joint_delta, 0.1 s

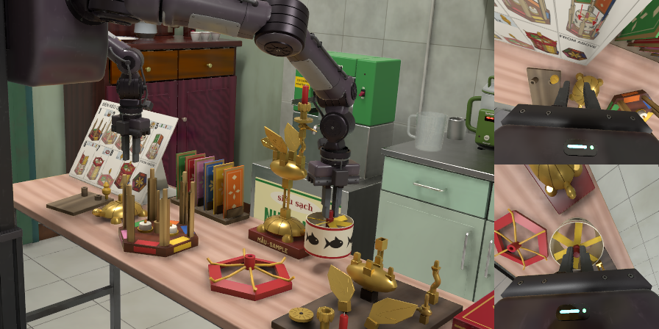R joints 79 49 -113 61 -58 8 48, 529 -426 906, 0 0 -100, 84 -54 0, 12. L joints 88 39 -126 86 -53 1 -34, 489 250 908, 0 0 -100, 15 -99 0, 26. Torso joints 883. Base. Camera -665 -1163 1392, 74 62 -26, 65 -76 4

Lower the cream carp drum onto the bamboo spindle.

R580547486604449484532496 L501501500501499500500500 T499 B500500500
